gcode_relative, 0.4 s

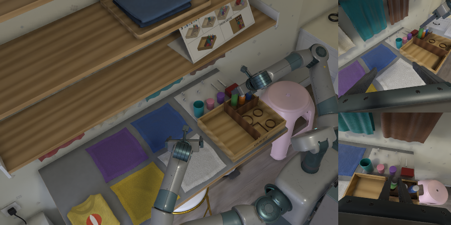R 602 -175 173, 60 -7 -80, -11 -99 0, 22. L 532 244 230, 51 -50 -70, -70 -71 0, 128. Base. Camera -200 830 1588, 52 -36 -78, -66 -75 -8

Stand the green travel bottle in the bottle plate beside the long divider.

T1 G91 G1 X-2.1 Y0.8 Z-1.6 A0.0 B0.0 C0.0 S17.1
